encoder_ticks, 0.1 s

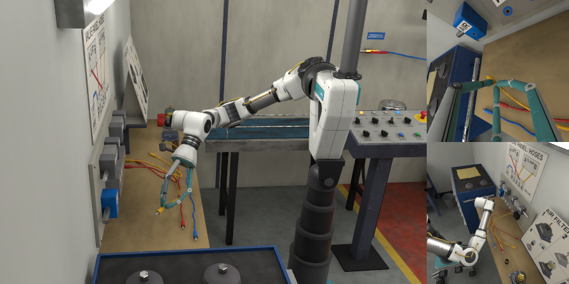R joints 53 23 -60 100 -123 60 -2, 544 184 944, 32 65 -69, -31 -62 -72, 7, tips 0 -18 199, 6 -1 198, -6 -1 197. Torso joints 390. Base. Camera 427 1265 1656, -2 -91 -41, -100 0 4
2647,2309,1368,3182,654,2731,2028,7,0,-18,199,6,-1,198,-6,-1,197,390,0,0,2048

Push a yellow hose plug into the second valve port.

2641,2330,1394,3254,538,2793,2211,13,0,-18,199,-8,-4,193,11,-3,191,390,0,0,2048
